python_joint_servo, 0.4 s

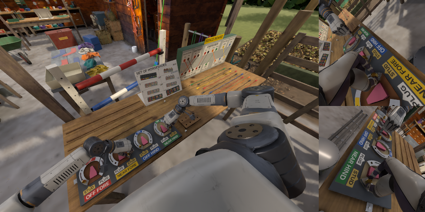R joints 39 72 -73 97 112 -46 -81, 399 -323 911, 0 -1 -100, 11 99 -1, 3, tips 15 34 124, 16 59 126, 7 45 63, -10 42 56, -22 42 51. L joints 47 31 -81 100 74 -52 -39, 394 -5 911, 0 1 -100, 14 99 1, 3, tips 15 -34 124, 16 -60 125, 7 -45 63, -10 -42 57, -22 -42 51. Torso joints 864. Base. Camera 116 -44 1574, 55 -37 -75, -55 -83 0
right.servo_j([0.675, 1.253, -1.276, 1.698, 1.952, -0.807, -1.418])
right.gripper.move(0.003)
right.move_thumb(0.015, 0.034, 0.124)
right.move_index(0.016, 0.059, 0.126)
right.move_middle(0.007, 0.045, 0.063)
right.move_ring(-0.010, 0.042, 0.056)
right.move_little(-0.022, 0.042, 0.051)
left.servo_j([0.820, 0.538, -1.415, 1.739, 1.284, -0.909, -0.676])
left.gripper.move(0.003)
left.move_thumb(0.015, -0.034, 0.124)
left.move_index(0.016, -0.060, 0.125)
left.move_middle(0.007, -0.045, 0.063)
left.move_ring(-0.010, -0.042, 0.057)
left.move_little(-0.022, -0.042, 0.051)
torso.move(0.864)
base.move(0.000, 0.000, 0.000)

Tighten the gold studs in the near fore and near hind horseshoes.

right.servo_j([0.628, 1.360, -1.347, 1.878, 1.595, -0.396, -0.682])
right.gripper.move(0.000)
right.move_thumb(0.018, 0.048, 0.119)
right.move_index(0.019, 0.043, 0.120)
right.move_ring(-0.011, 0.043, 0.056)
right.move_little(-0.021, 0.042, 0.052)
left.servo_j([0.902, 0.421, -1.441, 1.551, 1.585, -1.156, -1.275])
left.gripper.move(0.000)
left.move_thumb(0.016, -0.040, 0.122)
left.move_index(0.017, -0.054, 0.123)
left.move_ring(-0.010, -0.043, 0.056)
left.move_little(-0.021, -0.041, 0.052)
